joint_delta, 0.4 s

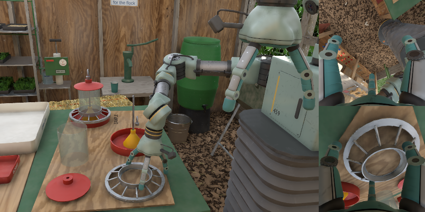R joints 89 27 -109 99 -124 78 -141, 522 -106 38, 15 4 -99, 96 25 15, 142, tips 0 -82 147, 71 41 146, -71 41 147. L joints 140 48 -97 101 -108 146 -89, 370 263 467, 0 0 -100, 0 -100 0, 142, tips 0 82 147, 71 -41 147, -71 -41 147. Torso joints 407. Base. Camera 617 672 616, -16 -91 -37, -99 15 5

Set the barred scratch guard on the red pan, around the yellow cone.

R500500500501499500501482t500501500i491495500m508495500 B500500500
